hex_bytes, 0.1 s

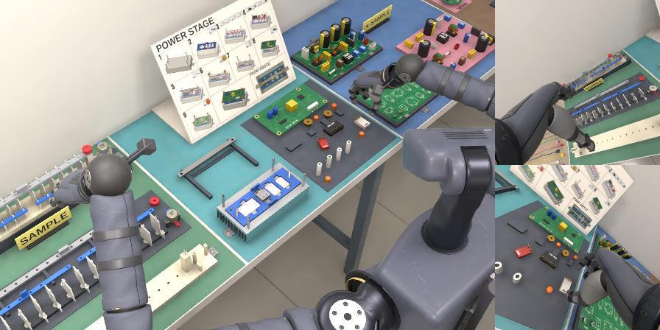R 337 1248 1317, 0 100 0, -69 0 72, 30, tips 15 16 124, 15 78 125, 6 43 74, -9 40 66, -21 39 60. L -287 980 741, 0 100 0, 77 0 -64, 96, tips 15 12 123, 21 -106 124, 4 -106 125, -13 -107 122, -28 -104 102. Base. Camera 1333, 1 75 66, 100 -1 0

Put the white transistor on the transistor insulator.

7DD7FD898800800800AF7800800800800800800800800800800800800800800800800800800800800800000800800800800800800800800800800800800800800800800800800
